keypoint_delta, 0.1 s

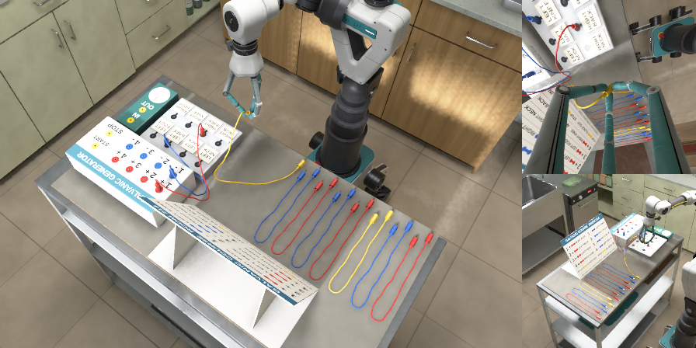R -25 950 821, 3 99 -13, 100 -3 2, 11, tips 0 -10 198, 13 7 199, -8 5 199. Base. Camera 1157, 1 84 55, 100 -1 0

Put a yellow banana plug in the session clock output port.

R441500538499495477479497478t500513495i482490492m520487491
